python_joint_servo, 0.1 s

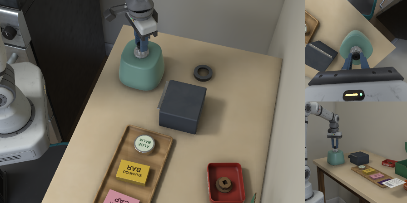R joints -2 6 107 0 68 167, 494 13 140, 0 0 -100, -26 96 0, 22. Torso joints 385. Camera 347 -834 1077, 12 56 -82, 98 -20 0
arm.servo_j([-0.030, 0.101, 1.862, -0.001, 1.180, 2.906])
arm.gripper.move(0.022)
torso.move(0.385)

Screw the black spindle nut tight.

arm.gripper.move(0.032)
